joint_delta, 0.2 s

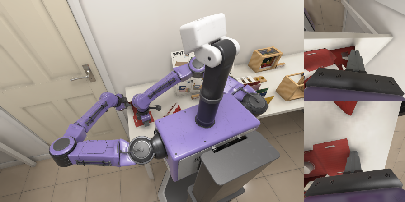R joints 106 -13 71 86 -46 -82 29, 344 164 12, -3 0 -100, -100 6 3, 0. L joints 112 74 59 116 -67 -51 -50, 516 230 52, 36 -45 -81, 90 -7 44, 1. Torso joints 667. Base. Camera -210 245 829, 65 -16 -74, -35 -93 -11

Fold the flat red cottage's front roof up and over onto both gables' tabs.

R509504504499505494499500 L498499499500501501498499 B500500500
